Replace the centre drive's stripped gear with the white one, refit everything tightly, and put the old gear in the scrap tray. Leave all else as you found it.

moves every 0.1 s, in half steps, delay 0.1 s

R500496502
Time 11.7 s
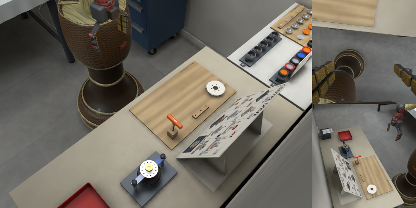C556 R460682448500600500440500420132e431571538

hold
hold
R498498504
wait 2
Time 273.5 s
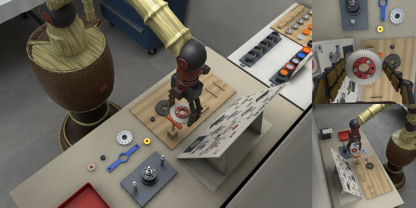C556 R524702375500600501430500571087e452591438

R433534410
R433538410
R435538411
R437536412
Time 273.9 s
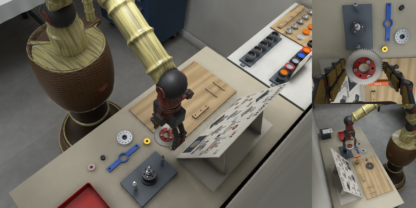C556 R512708359500600501430500571087e450594430

R441538417
R449544434
R463552454
R480556479
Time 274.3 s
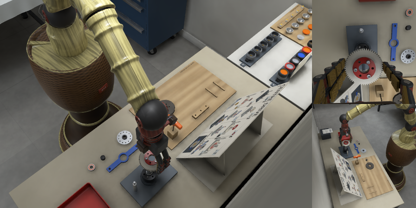C556 R500717342500600501430500571087e447601419

R496554495
R502544504
R501528506
R500512504
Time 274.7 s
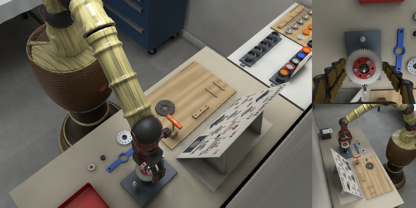C556 R498729338500600500430500571087e448607414

hold
hold
hold
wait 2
R501496506
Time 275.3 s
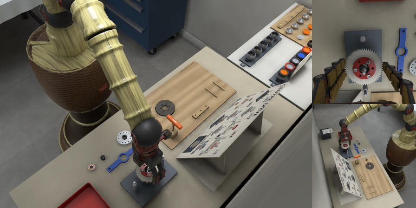C556 R498731338500600500430500571087e449607414

hold
R501496506
hold
hold
hold
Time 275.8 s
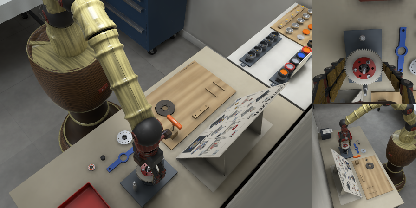C556 R498731339500600500430500571087e449607414

R501496506
R503498507
R503502507
R500506504
R498508503
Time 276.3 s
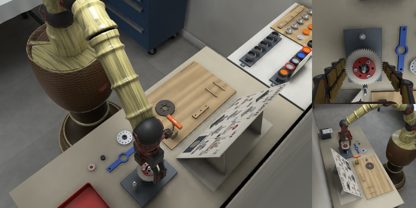C556 R499732339500600500430500571087e449608414

R499508502
R501508503
R501508503
R500508504
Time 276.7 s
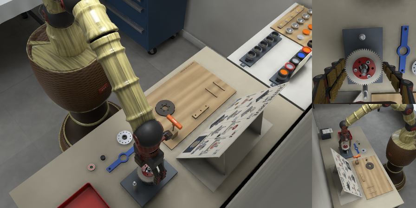C556 R499735339500600500430500571087e450609413

R498508503
R499508502
R499508502
R501508503
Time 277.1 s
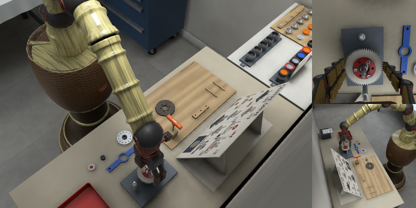C556 R499737339500600500430500571087e450610412

R500508504
R498508503
hold
R498500503
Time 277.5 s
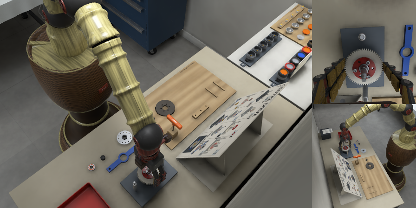C556 R499739339500600500430500571087e451611412

hold
hold
R501498503
R501498503500500500512
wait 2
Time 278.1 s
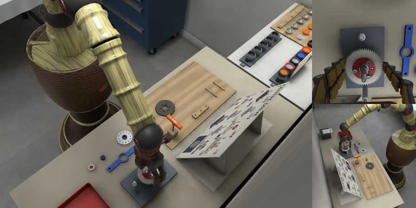C556 R499739339500600500430500571087e451612412

hold
hold
R498496503
R498494503
